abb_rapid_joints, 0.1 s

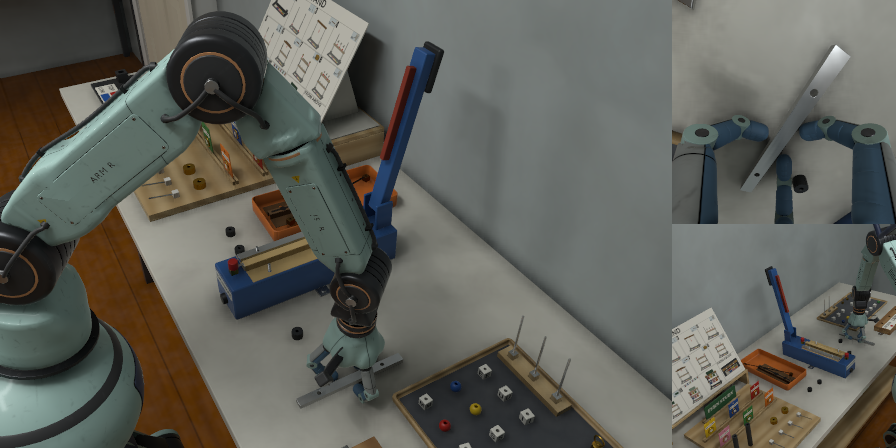R joints 29 36 114 21 27 -137, 366 -195 2, 0 10 -99, 1 99 10, 38, tips 0 -27 132, 23 13 133, -23 14 132. Torso joints 268. Base. Camera 13 -769 863, 39 68 -62, 87 -49 0
MoveAbsJ [29.0,36.3,114.2,21.0,26.6,-137.5], vmax, fine, tool0;
g_MoveTo 37.9;
Set_thumb [0.0,-27.0,132.4];
Set_index [23.4,13.3,133.0];
Set_middle [-23.1,13.7,132.5];
Set_torso [267.5];
Set_base [0.0,0.0,0.0];

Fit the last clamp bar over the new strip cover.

MoveAbsJ [29.1,36.3,114.2,21.2,26.6,-137.6], vmax, fine, tool0;
g_MoveTo 27.6;
Set_thumb [0.0,-22.0,132.3];
Set_index [18.5,11.3,132.0];
Set_middle [-19.2,10.7,132.5];
